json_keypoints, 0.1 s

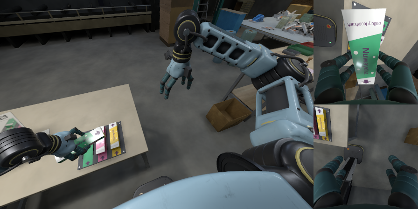R 417 -219 1260, 0 0 -100, 18 -98 0, 101, tips 18 -58 131, 19 59 131, -19 59 131, -19 -58 131. L 392 232 1102, 34 -12 -93, 92 25 31, 46, tips 19 30 131, 19 -32 131, -19 -31 131, -19 31 131. Base. Head -20 50. Camera 125 -26 1566, 60 -22 -77, -34 -94 0
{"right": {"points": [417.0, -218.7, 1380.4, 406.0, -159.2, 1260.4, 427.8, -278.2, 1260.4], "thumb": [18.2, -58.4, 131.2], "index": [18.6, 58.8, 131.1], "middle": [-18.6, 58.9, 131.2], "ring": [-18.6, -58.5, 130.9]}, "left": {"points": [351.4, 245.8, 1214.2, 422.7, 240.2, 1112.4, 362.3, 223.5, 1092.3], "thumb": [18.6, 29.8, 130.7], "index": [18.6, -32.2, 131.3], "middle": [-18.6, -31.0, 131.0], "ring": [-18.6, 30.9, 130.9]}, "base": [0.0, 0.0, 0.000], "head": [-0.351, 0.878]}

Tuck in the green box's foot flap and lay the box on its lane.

{"right": {"points": [416.9, -218.5, 1380.4, 405.7, -158.9, 1260.4, 427.7, -278.3, 1260.4], "thumb": [18.4, -59.2, 131.6], "index": [18.6, 58.5, 130.9], "middle": [-18.6, 59.6, 131.0], "ring": [-18.6, -58.6, 130.9]}, "left": {"points": [354.2, 251.3, 1174.3, 418.6, 265.2, 1070.8, 378.7, 238.3, 1054.8], "thumb": [18.6, 20.5, 128.7], "index": [19.6, -17.9, 128.2], "middle": [-17.6, -15.9, 127.3], "ring": [-17.6, 17.3, 128.1]}, "base": [-0.1, 0.1, 0.000], "head": [-0.349, 0.877]}
